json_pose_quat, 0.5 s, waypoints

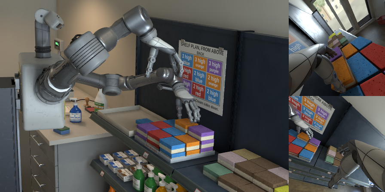R 465 -314 417, 0 0 -100, 100 0 0, 104, tips 9 -10 133, 25 112 135, 7 113 135, -11 113 131. L 705 -8 125, 4 -21 -98, -19 96 -21, 104, tips 8 12 132, 25 -114 134, 7 -115 135, -11 -115 130. Base. Camera -85 -1800 733, 30 92 -25, 95 -30 3
{"right": {"position": [0.465, -0.314, 0.417], "rotation": [0.001, -0.707, -0.707, 0.001], "gripper": 0.104, "thumb": [0.009, -0.010, 0.133], "index": [0.025, 0.112, 0.135], "middle": [0.007, 0.113, 0.135], "ring": [-0.011, 0.113, 0.131]}, "left": {"position": [0.705, -0.008, 0.125], "rotation": [0.009, -0.099, 0.989, -0.107], "gripper": 0.104, "thumb": [0.008, 0.012, 0.132], "index": [0.025, -0.114, 0.134], "middle": [0.007, -0.115, 0.135], "ring": [-0.011, -0.115, 0.130]}, "base": [0.000, 0.000, 0.000]}

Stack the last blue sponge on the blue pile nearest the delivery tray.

{"right": {"position": [0.465, -0.315, 0.416]}, "left": {"position": [0.673, 0.061, 0.137], "rotation": [0.006, -0.100, 0.992, -0.078], "gripper": 0.103, "thumb": [0.009, 0.012, 0.132], "index": [0.025, -0.114, 0.133], "middle": [0.007, -0.114, 0.135]}}
